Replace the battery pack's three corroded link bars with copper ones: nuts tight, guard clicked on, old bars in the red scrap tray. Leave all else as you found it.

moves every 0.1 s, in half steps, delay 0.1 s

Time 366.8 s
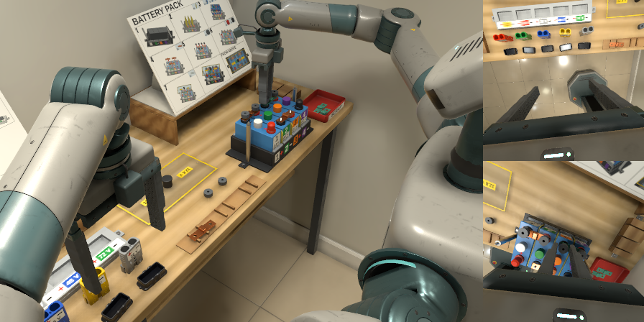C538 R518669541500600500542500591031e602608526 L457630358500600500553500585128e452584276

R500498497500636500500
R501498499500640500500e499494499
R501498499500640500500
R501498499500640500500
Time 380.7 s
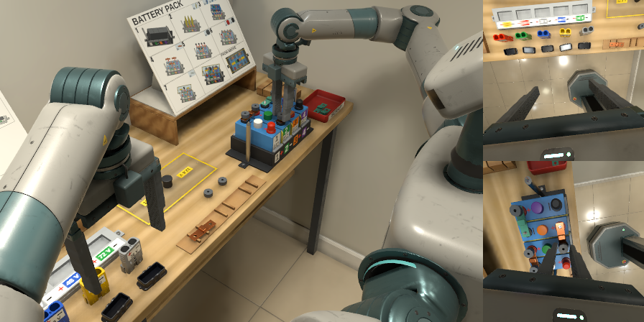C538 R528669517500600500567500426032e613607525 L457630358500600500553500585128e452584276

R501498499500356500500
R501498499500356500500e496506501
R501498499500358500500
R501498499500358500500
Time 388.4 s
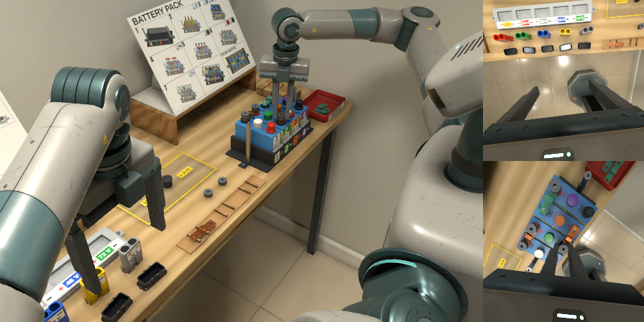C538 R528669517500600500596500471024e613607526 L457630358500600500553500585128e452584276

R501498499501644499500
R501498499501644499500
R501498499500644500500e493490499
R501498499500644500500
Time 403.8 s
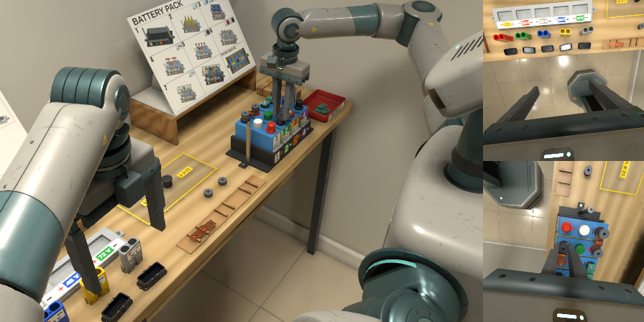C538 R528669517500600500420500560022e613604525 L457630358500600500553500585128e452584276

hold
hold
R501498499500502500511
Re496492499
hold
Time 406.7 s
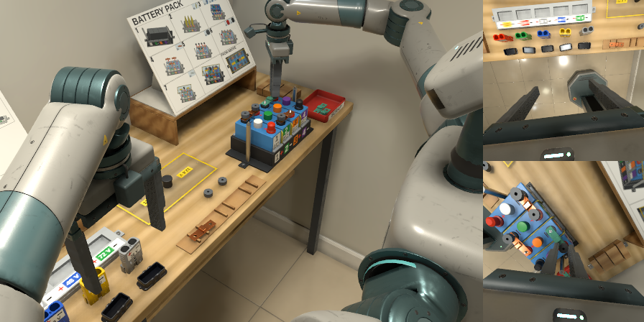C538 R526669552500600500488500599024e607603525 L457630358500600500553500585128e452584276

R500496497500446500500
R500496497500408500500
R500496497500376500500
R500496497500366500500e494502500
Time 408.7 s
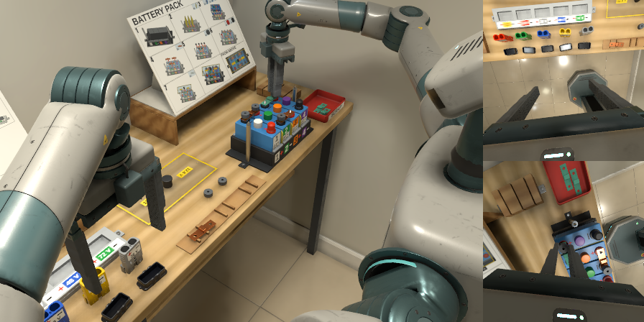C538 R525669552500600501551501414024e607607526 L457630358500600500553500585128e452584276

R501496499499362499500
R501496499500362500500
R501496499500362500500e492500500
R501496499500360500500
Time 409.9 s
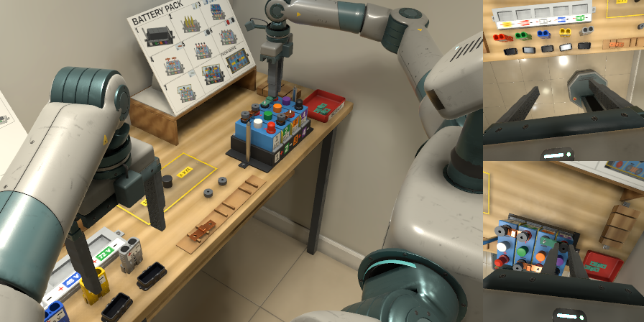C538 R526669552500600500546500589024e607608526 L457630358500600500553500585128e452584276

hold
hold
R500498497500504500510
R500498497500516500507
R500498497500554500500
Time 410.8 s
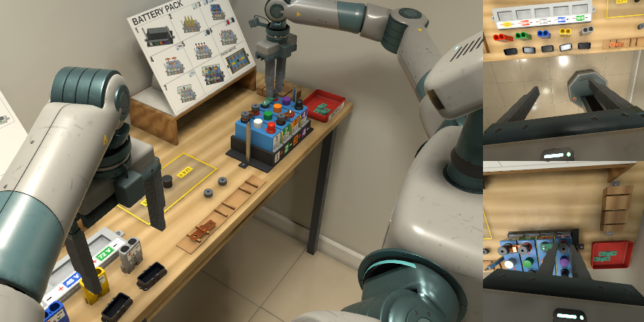C538 R525669552500600500579500561031e607609526 L457630358500600500553500585128e452584276

R501498499500642500500
R501498499500642500500
R501498499500642500500e492494500
R500498497500642500500
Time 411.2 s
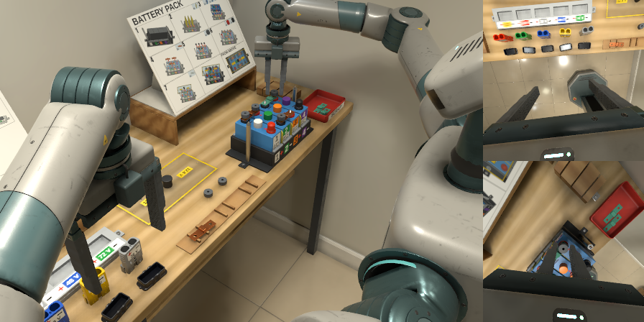C538 R525669552500600500599500483031e607608526 L457630358500600500553500585128e452584276

R500496497500642500500
R501496496500642500500
R503496497500642500500e492492500
R501498499500644500500
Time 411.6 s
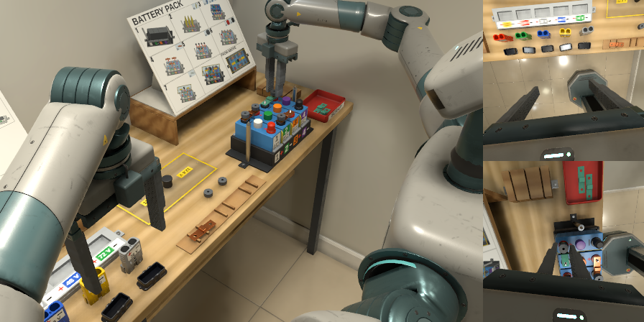C538 R525669552500600500555500416031e607607526 L457630358500600500553500585128e452584276

R501498499500644500500
R501498499501642499500
R501498499501642499500
R501498499501642499500e493492499
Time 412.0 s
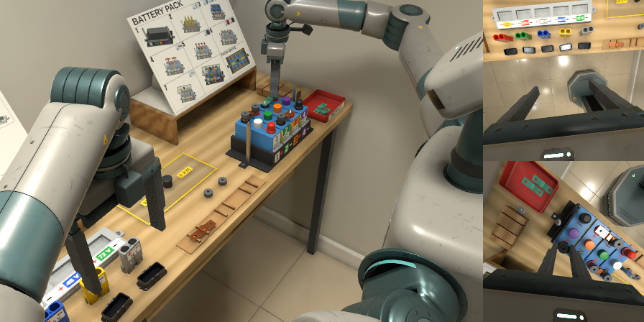C538 R525669552500600500475500403031e607606525 L457630358500600500553500585128e452584276

R501498499500642500500
R500496497500642500500
R500498497500642500500
R501498499501642499500e493492499
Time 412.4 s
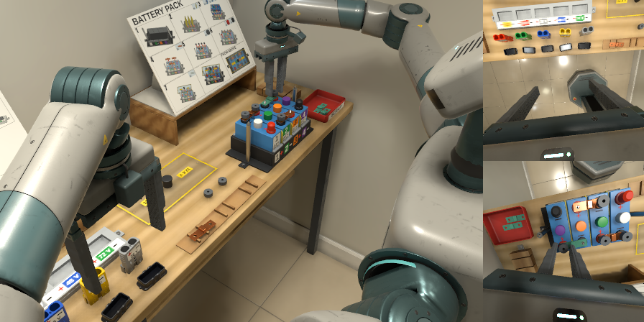C538 R525669552500600500412500452031e607605525 L457630358500600500553500585128e452584276

R501498499501642499500
R503496497501644499500
R501498496500636500500
R503498497500602500500
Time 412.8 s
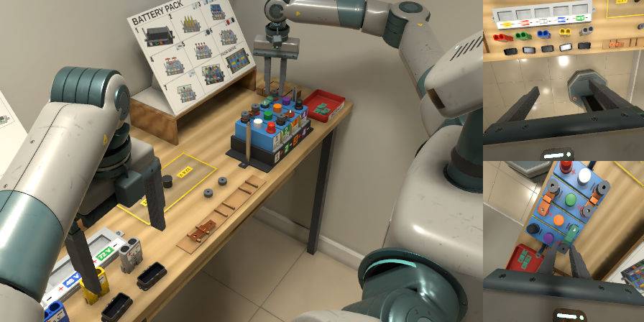C538 R525669552500600500405500532031e607604525 L457630358500600500553500585128e452584276

R501498499500560500469
R501498499500522500500
R500496497500494500500
R500496497500448500500e493496499
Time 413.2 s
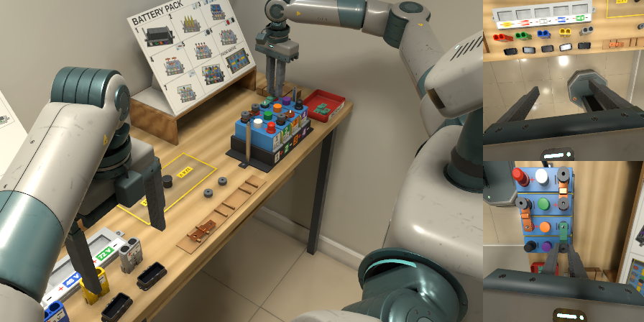C538 R525669552500600500429500571023e607604525 L457630358500600500553500585128e452584276

R500496497500404500500
R501496499500372500500
R501496499500360500500
R501496499499358501500e497504500
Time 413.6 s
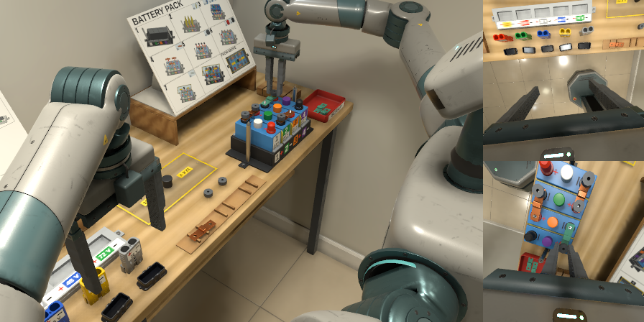C538 R525669552500600500406500534022e607604525 L457630358500600500553500585128e452584276

R501496499499356501500
R500496497499356501500
R500496497499356501500
R500496497499356501500e497506500
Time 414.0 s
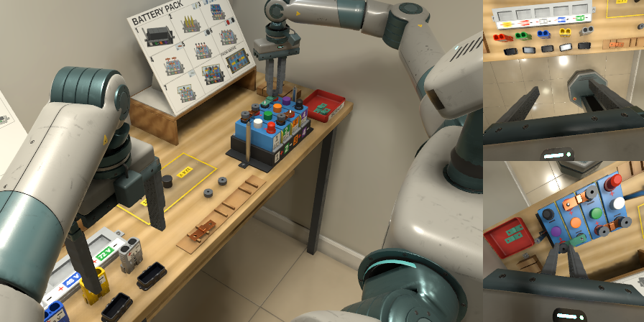C538 R525669552500600500411500454022e607605525 L457630358500600500553500585128e452584276

R500496497499356501500
R501496499499356501500
R501496499499356501500e497502500
R501496499499356501500
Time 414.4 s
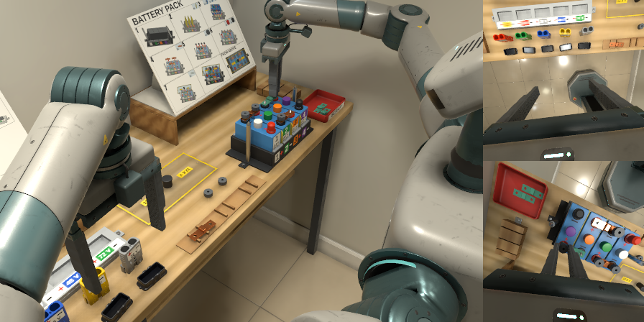C538 R525669552500600501474501403022e607606526 L457630358500600500553500585128e452584276

R500496497499356501500
R500496497499356501500
R500496497499356501500e490504501
R501496499500356500500
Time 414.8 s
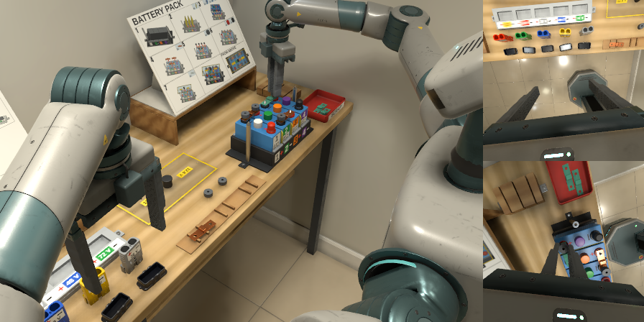C538 R525669552500600500554501416022e607607526 L457630358500600500553500585128e452584276

R501496499500356500500
R501496499500356500500
R501496499500356500500e492500500
R501496499500356500500
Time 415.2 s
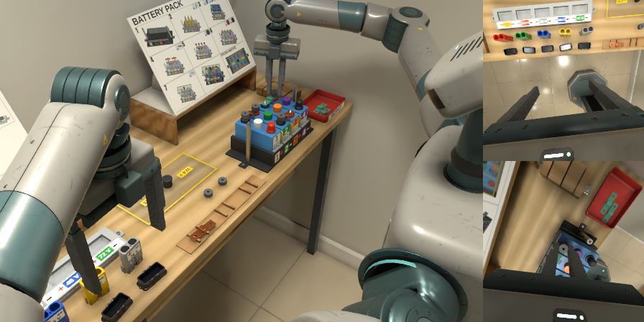C538 R525669552500600500599500484022e607608526 L457630358500600500553500585128e452584276

R501496499500356500500
R501496499500356500500
R501496499500362500500
R501496499500402500500e492498500
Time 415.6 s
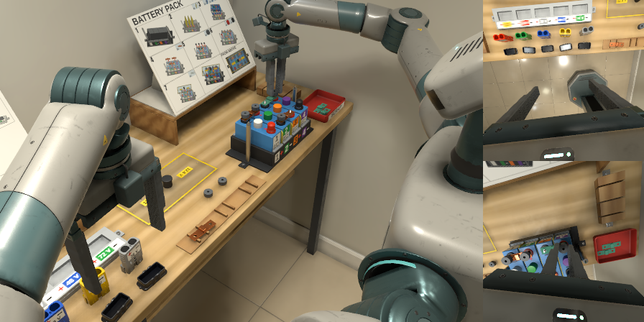C538 R525669552500600500578500562022e607608526 L457630358500600500553500585128e452584276

R501496499500446500500
hold
hold
hold
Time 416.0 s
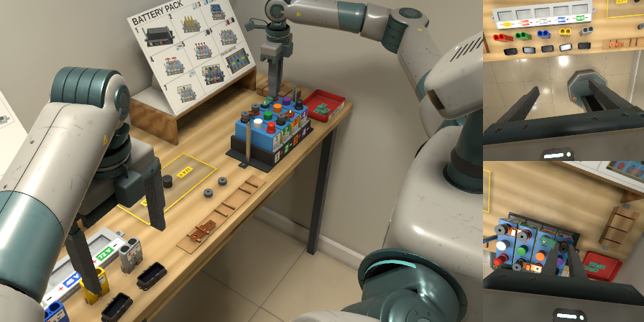C538 R526669552500600500545500589022e607608526 L457630358500600500553500585128e452584276

hold
R500498497500504500510
R500498497500516500509
R500498497500554500500
R501498499500596500500
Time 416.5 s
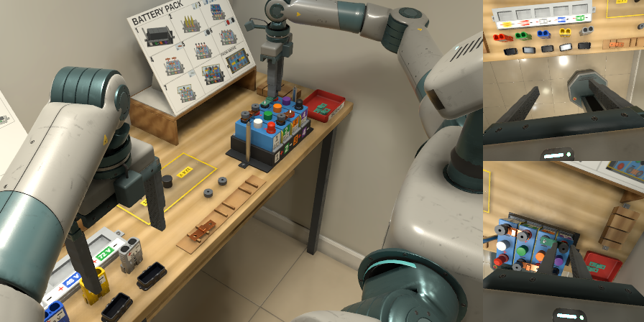C538 R525669552500600500547500588031e607608526 L457630358500600500553500585128e452584276

R501498499500626500500
R501498499500638500500e492494500
R503498497500642500500
R503498497500642500500
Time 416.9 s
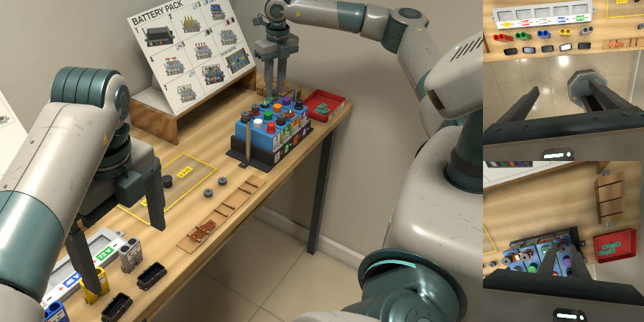C538 R525669552500600500590500545031e607608526 L457630358500600500553500585128e452584276

R501498496500642500500
R501498499500642500500
R501498499500644500500e492492500
R501498499500644500500
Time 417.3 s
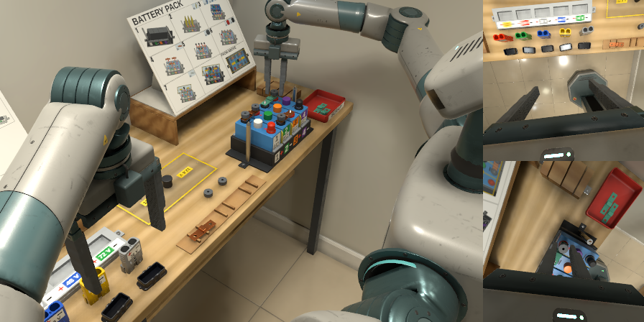C538 R525669552500600500594500465031e607608526 L457630358500600500553500585128e452584276

R500496497500642500500
R500496497500642500500
R501496499501642499500
R501498499501644499500e493492499
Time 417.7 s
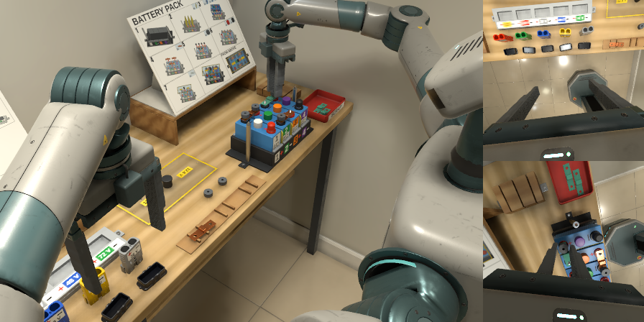C538 R525669552500600500537500407031e607607526 L457630358500600500553500585128e452584276

R501498499501642499500
R500498497500642500500
R501498499500642500500
R501496499500644500500
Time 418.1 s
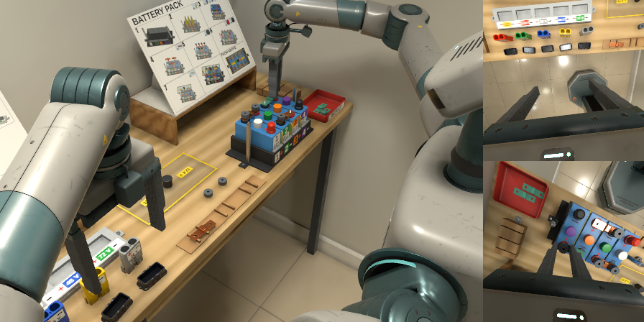C538 R525669552500600500457500410031e607606525 L457630358500600500553500585128e452584276

R501498499501644499500e497490497
R501498496501642499500
R500496497501642499500
R501496496501642499500
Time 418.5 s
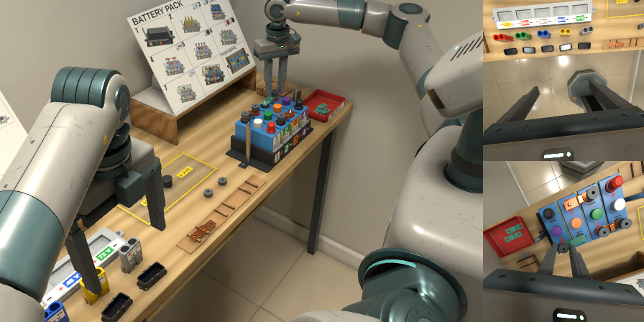C538 R525669552500600500404500471031e607605525 L457630358500600500553500585128e452584276

R501498499501644499500
R501498499500636500500e496494499
R501498499500602500500
R501496499500560500469
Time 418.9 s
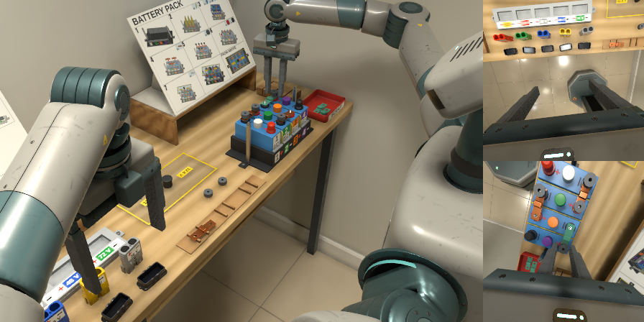C538 R525669552500600500414500550031e607604525 L457630358500600500553500585128e452584276

R503498497500522500500
R501498499500492500500
R501498499500448500500
R501498499500404500500
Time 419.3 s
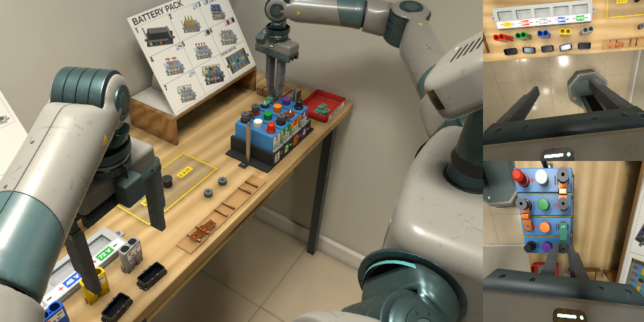C538 R525669552500600500428500569024e607604525 L457630358500600500553500585128e452584276

R501498499500372500500
R501498499500360500500e494502500
R501498499500358500500
R501498499499356501500
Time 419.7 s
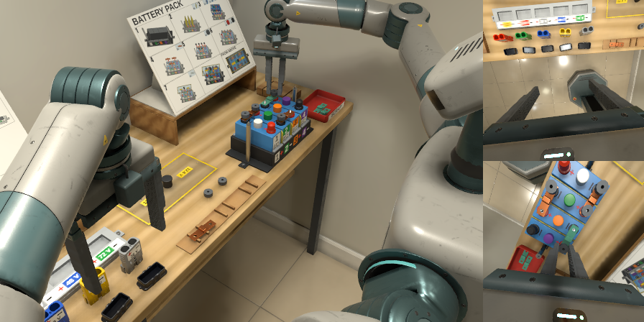C538 R525669552500600500401500514024e607605525 L457630358500600500553500585128e452584276

R501498499499356501500
R501498499499356501500
R501498499500356503500e496502501
R501498499500356503500
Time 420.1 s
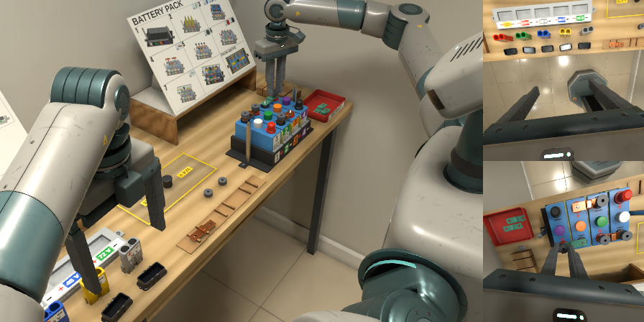C538 R526669552501600500423500436024e606606525 L457630358500600500553500585128e452584276

R501498499499356501500
R500498497499356501500
R500498497499356501500
R500498497499356501500e494500500
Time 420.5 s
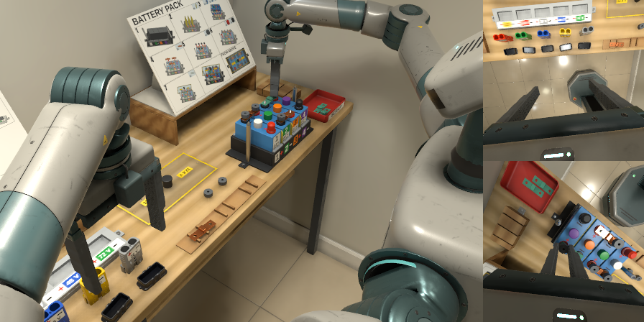C538 R526669552500600501495501400024e607606526 L457630358500600500553500585128e452584276

R500498497499356501500
R500498497497356500500
R500498497497356500500
R500498497499356499500
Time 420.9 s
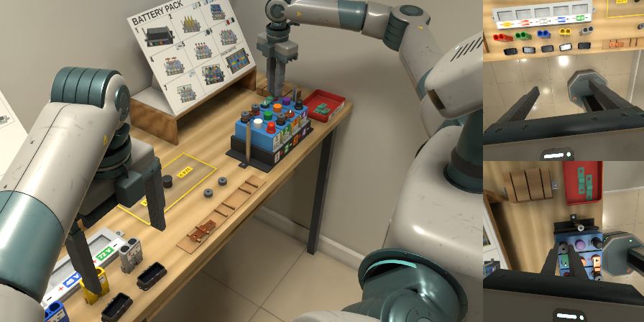C538 R525669552500600501571501429024e607607526 L457630358500600500553500585128e452584276

R500498497500356500500
R501498496500356500500e490502501
R503498497499356499500
R503498497499356499500
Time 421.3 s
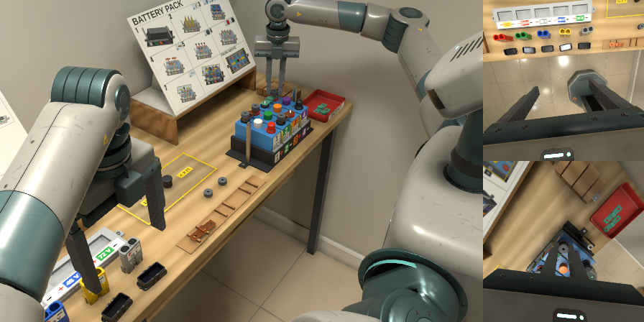C538 R525669552500600500600500505024e607608526 L457630358500600500553500585128e452584276

R503498497500356500500
R501498496500364500500e494500500
R501498496500402500500
R501498499499446499500
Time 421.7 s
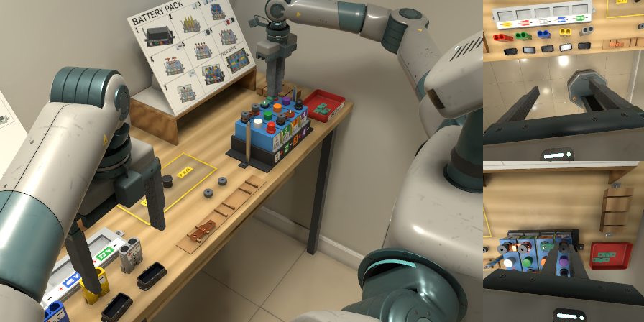C538 R525669552500600500564500577024e607609526 L457630358500600500553500585128e452584276

hold
hold
hold
hold
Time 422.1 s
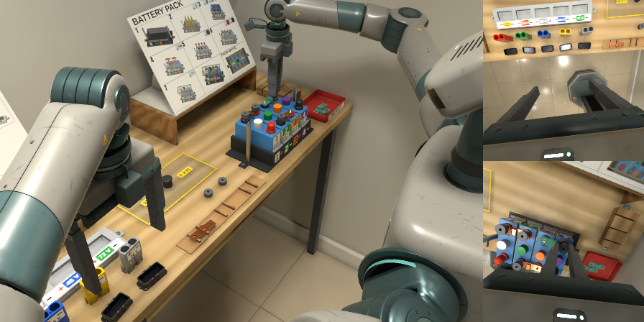C538 R525669552500600500544500590024e606608526 L457630358500600500553500585128e452584276

R503500497500504500510
R503500497500516500508
R503500497500554500500
R500498497500596500500
